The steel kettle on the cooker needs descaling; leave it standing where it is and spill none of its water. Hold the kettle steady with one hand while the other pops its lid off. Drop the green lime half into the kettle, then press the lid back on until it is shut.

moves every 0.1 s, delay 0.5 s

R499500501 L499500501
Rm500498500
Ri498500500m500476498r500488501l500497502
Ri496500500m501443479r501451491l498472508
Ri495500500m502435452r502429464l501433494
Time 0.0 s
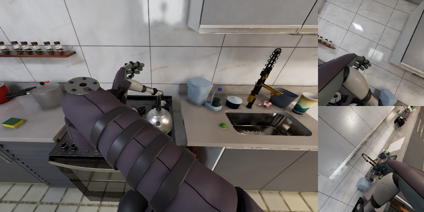C538 R590551281455513588589509544114t515476637i521609641m504609641r487610636l472611618e547562142 L493549349571527565553540425114t515524637i521391641m504391641r487390636l472389618e537562241

Ri496500500m502457447r504442438l505426459
Rm502484465r502473452l506456439
Rm501496486
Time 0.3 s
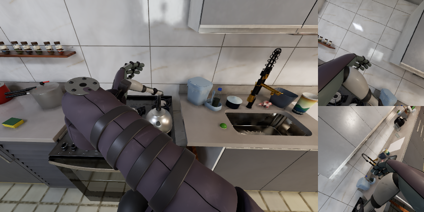C538 R590551281455513588589509544114t515476637i521609641m504609641r487610636l472611618e547562142 L493549349571527565553540425114t515524637i521391641m504391641r487390636l472389618e537562241

Rm500499495r501499492l501503483
Rr500501494l501501495
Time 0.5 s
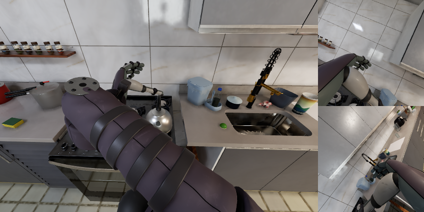C538 R590551281455513588589509544104t515476637i519609641m504579636r488590636l471602622e547562142 L493549349571527565553540425114t515524637i521391641m504391641r487390636l472389618e537562241

Rm500500499 Lm500502500
Li498500500m500520499r500512501l500503502
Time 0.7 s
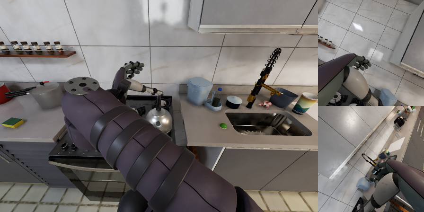C538 R590551281455513588589509544084t515475637i516609641m506539595r490537598l473541609e547562142 L493549349571527565553540425114t515524637i521391641m504391641r487390636l472389618e537562241

Li496500500m500552482r501549491l498528508
Li495500500m502565459r502571464l501567494
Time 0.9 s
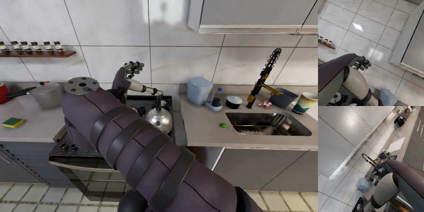C538 R590551281455513588589509544082t515475637i515609641m507535582r491531576l476530568e546562142 L493549349571527565553540425114t515524637i521391641m504391641r487390636l472389618e537562241

Li496500500m503548445r504558438l505574459
Lr502527452l506544439
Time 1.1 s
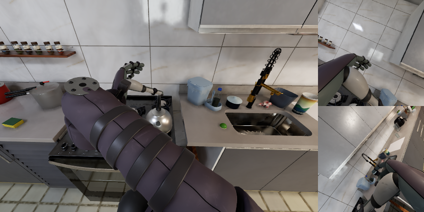C538 R590551281455513588589509544082t515475637i515609641m506535580r491531572l477532564e546562142 L493549349571527565553540425114t515524637i521391641m504391641r487390636l472389618e537562241

Lr502505473
Lm500500495r500500491l502498481
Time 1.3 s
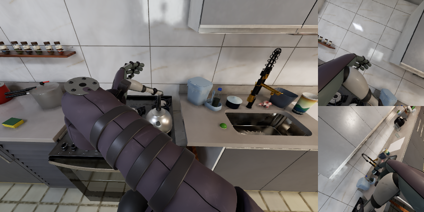C538 R590551281455513588589509544082t515475637i515609641m506535580r491532571l477531563e547562142 L493549349571527565553540425114t515524637i521391641m504397640r487393636l472390619e537562241

Rt500501500i500499500 Lt500499500i500501500l501499495
R500498507499499502500t500511502i500488500 L499503504499500500500t500489502i500512500
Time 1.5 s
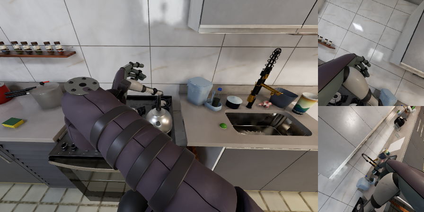C538 R590551281455513588589509544082t515475637i515609641m507535580r491532571l477531563e547562142 L493549349571527565553540425092t515525637i517391641m504444621r489442624l471425626e537562241

R499497517498497505500t500514502i500488500 L498509508498501500500t500486502i500512500
R498495532496495508500t500515502i500488500 L497517516496502501500t500485502i500512500
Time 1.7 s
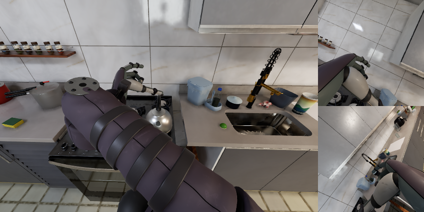C538 R590551281455513588589509544082t515475637i515609641m507535580r491532571l477531563e547562142 L493549349571527565553540425082t515525637i515391641m507464585r491468579l476471582e537562241

R496495546494493512500i500488500 L496524523495503501500i500512500
R493496559491492515500i500488500 L494530529494503502500i500512500e484478518
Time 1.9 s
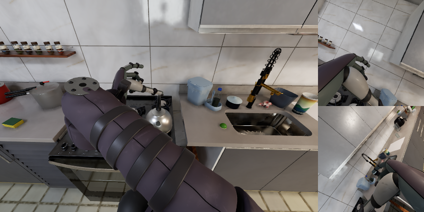C538 R590551281455513588589509544082t515475637i515609641m507535580r491532571l477531563e547562142 L493549349571527565553540425082t515525637i515391641m507465582r491468572l477469565e537562241

R490498569489492516500i500488500 L493535533493504502500i500505500e480474524
R486501575488493516500t500504498i500488500 L493539535492504502500t500496498i500505500e478473528
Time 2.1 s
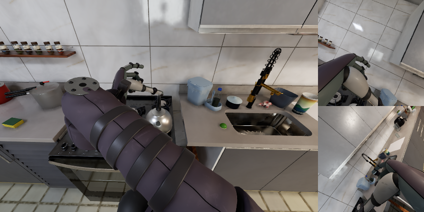C538 R590551281455513588589509544078t515477638i515606641m507535580r491532571l477531563e547562143 L493549349571527565553540425078t515523638i515394641m507464581r491468571l478469563e537562241

R482505577487494515500t500509499i500494500 L492541537491504502500t500499500i500505500m500501499r500500499e474472531
R478509576487495514500t500511500i500495500 L492541537491504502500t500488501i501517498m500500496r500499497l500499498e472472533
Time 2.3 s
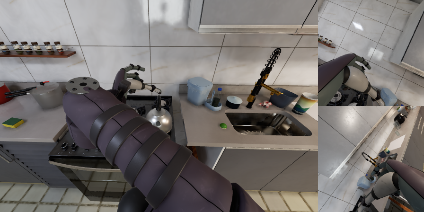C538 R590550284453513587588513546063t515488639i515597641m507535580r491532571l477531563e549559145 L493551350572528564553539424063t515512639i515403641m507464581r491468571l477469563e536561242

R474512574487496512500t500511500i500497500 L492541537491504502500t500497500i499500500m500500499r501500500l501500500e470473535
R471515572487496510500t500502500i500494499m500500499r500500499 L493540536491504502500i500495500m500500501r500500501e468475537
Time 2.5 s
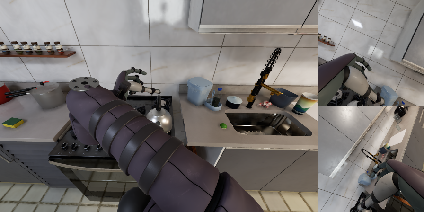C538 R589549292448513585585521549053t515494642i515588641m507535580r491532571l477531563e554553152 L492555354572530562551537422053t515506642i515412641m507464581r491468571l477469563e533558244

R468518570487497509500t500511500i501484497m500500497r500500497l500501497 L493541536491504502500t500501499l500500501e467477538
R465521567488498508500t499500500i500501500m500499500r501500500l501500500 L492541536491504502500e465479540
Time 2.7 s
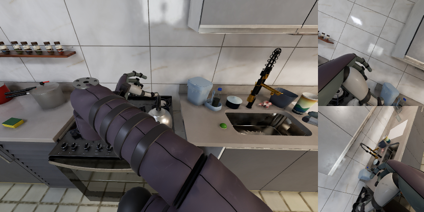C538 R587549303444513582580531551049t515494640i515581641m507535580r491532571l477531563e559547161 L491561359573533559549535420052t515506640i515414641m507464581r491468571l477469563e530553248

R462523565488500506500t500501500i500505501m500500501r500500501l500500501 L492541536492504502500e464481542
R459525562488500505500t500498500 L492540536492504502500e462484542
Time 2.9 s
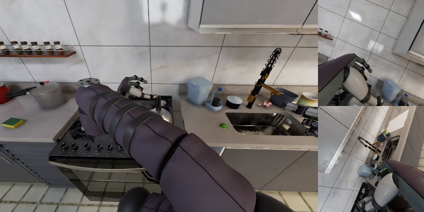C538 R584550314440514579576541550040t515502640i515578641m507535580r491532571l477531563e563542172 L490567364574537556547531417045t515503640i515421640m507465579r491468569l477468562e526549253

R456527559488501503500 L493540536492504502500e460486542
R454530556489501502500 L493540536491504502500e459489542
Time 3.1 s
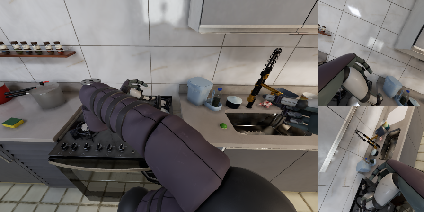C538 R580552325437516576572548549033t515507640i515575640m507535580r491532570l477531563e567539182 L489574370575540552544528415043t515500640i515419640m507465579r491468570l478469562e521545258

R452531553489502501500 L493540536491504502500e457492542
R451533551490502500500 L493540536491504502500e455495541
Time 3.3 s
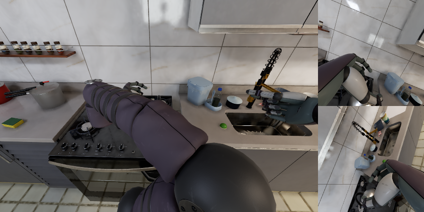C538 R576555333436518574570554547025t515510640i516566639m507535578r491532569l477532561e571538192 L488579374576543550543525413044t515500640i515416640m507465580r491468570l478468563e516541264

R449534548490503499500 L493540536492504502500e453498540
R448536545491503498500 L493540535492504502500e451501539
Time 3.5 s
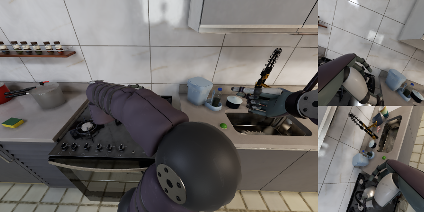C538 R569560345435522573568560543031t515509640i515574640m507535580r491532570l478532563e574538201 L487587381576546545540521411044t515499640i515416640m507465580r491468570l478468563e510539271

R446537541491503498500 L493539534492504502500
R445539538492503497500 L493536532493504502500
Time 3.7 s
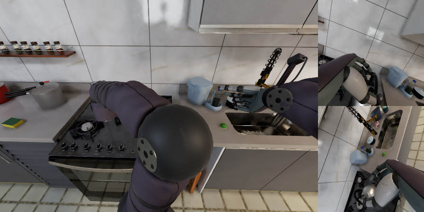C538 R562564354434526571567564539031t515509640i515574640m507535580r491532570l477532563e575538211 L486593386577549541538517409044t515499640i515416640m507465580r491468570l478468563e504537277

R443540535492503496500 L494531528494503502500
R443541532493504495500 L496526523495503502500
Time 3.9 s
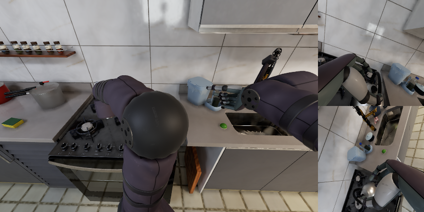C538 R555569362435530570567566534031t515509640i515574640m507535580r491532570l477532563e574539220 L485600392577552536535513407044t515499640i515416640m507465580r491468570l478468563e497535283

R443541529494504494500 L497520518496502502500
R447539524496504494500 L498513512497501501500
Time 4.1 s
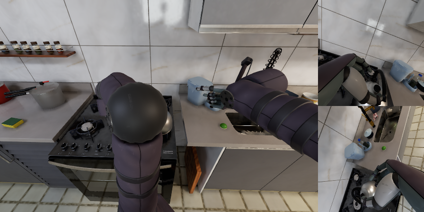C538 R547575370436534569568567530031t515509640i515574640m507535580r491532570l477532563e571540229 L484606397578554532533509406044t515499640i515416640m507465580r491468570l478468563e490535289

R452535520497503495500 L499507506
R460529515498502495500
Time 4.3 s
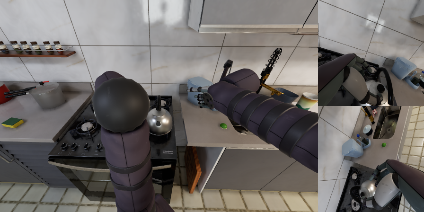C538 R539581376438538568569568526031t515509640i515574640m507535580r491532570l477532563e567542238 L483612402578556528531505405044t515499640i515416640m507465580r491468570l478468563e482536295

R468523511498502496500
R478516506
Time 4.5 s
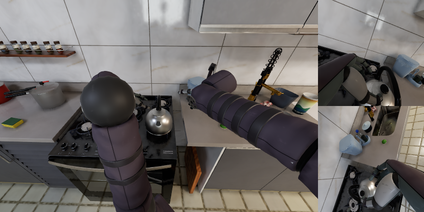C538 R533586380439541568570567523031t515509640i515574640m507535580r491532570l477532563e562544245 L483616405578557525529503404044t515499640i515416640m507465580r491468570l478468563e475537299

R486509503
hold
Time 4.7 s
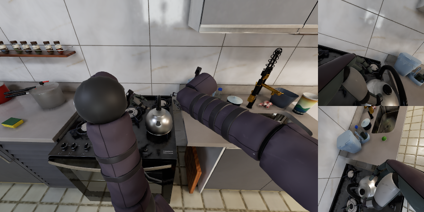C538 R525593385442545567573566519031t515509640i515574640m507535580r491532570l477532563e556547251 L482619408578558523528501404044t515499640i515416640m507465580r491468570l478468563e471539301

hold
hold
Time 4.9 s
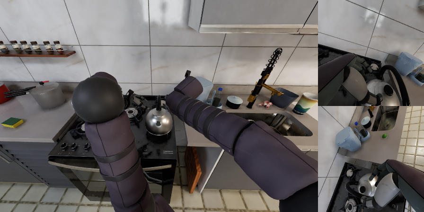C538 R516600389445549568575564516031t515509640i515574640m507535580r491532570l477532563e550550256 L482621409578559522528500404044t515499640i515416640m507465580r491468570l478468563e470539302

hold
hold
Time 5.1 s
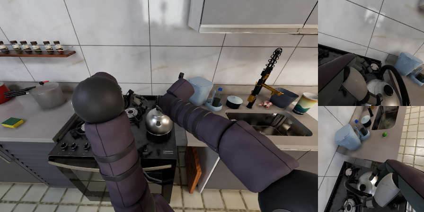C538 R512602390446550567577563515031t515509640i515574640m507535580r491532570l477532563e547552258 L482621409578559523528500404044t515499640i515416640m507465580r491468570l478468563e470539302

hold
R501498497 L500498497
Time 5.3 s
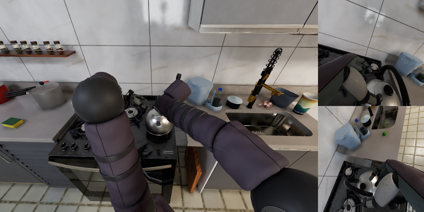C538 R510604391447551568577562514031t515509640i515574640m507535580r491532570l477532563e545552259 L482621409578559523528500404044t515499640i515416640m507465580r491468570l478468563e470539302

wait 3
R500499498
hold
hold
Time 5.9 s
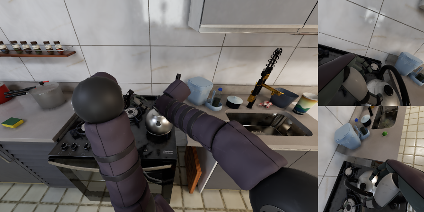C538 R510604391447551568577562514031t515509640i515574640m507535580r491532570l477532563e545553259 L482621409578559523528500404044t515499640i515416640m507465580r491468570l478468563e470539302

R495505504t500506500i500493500 L507503497t500496500i500505500
R489511510i500489500 L515508497
